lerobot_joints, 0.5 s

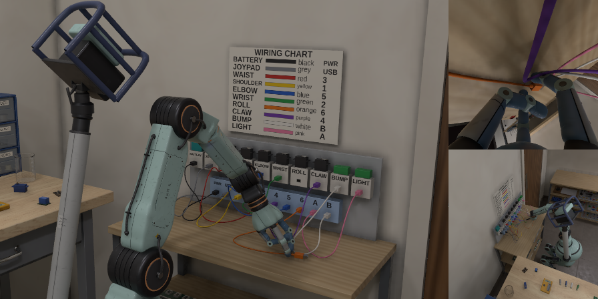R joints 7 2 118 -43 42 100, 426 -173 12, 13 -50 -85, 22 -83 52, 33, tips 0 28 102, 20 12 147, -20 12 147. Torso joints 48. Base. Camera -942 -800 652, 83 51 -22, 53 -85 1
{"j1.pos": 7.3, "j2.pos": 2.1, "j3.pos": 117.7, "j4.pos": -42.5, "j5.pos": 42.5, "j6.pos": 99.5, "grip.pos": 24, "thumb_x.pos": 0.0, "thumb_y.pos": 28.1, "thumb_z.pos": 102.2, "index_x.pos": 19.8, "index_y.pos": 11.5, "index_z.pos": 147.0, "middle_x.pos": -19.8, "middle_y.pos": 11.7, "middle_z.pos": 146.6, "t1.pos": 47.6, "forward.pos": 0.0, "left.pos": 0.0, "turn_left.pos": 0.0}

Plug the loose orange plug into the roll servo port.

{"j1.pos": 8.8, "j2.pos": 2.9, "j3.pos": 116.7, "j4.pos": -41.8, "j5.pos": 42.8, "j6.pos": 99.6, "grip.pos": 23, "thumb_x.pos": 0.0, "thumb_y.pos": 28.0, "thumb_z.pos": 102.3, "index_x.pos": 19.6, "index_y.pos": 11.3, "index_z.pos": 146.9, "middle_x.pos": -19.8, "middle_y.pos": 11.5, "middle_z.pos": 146.7, "t1.pos": 47.6, "forward.pos": 0.1, "left.pos": 0.1, "turn_left.pos": 0.0}
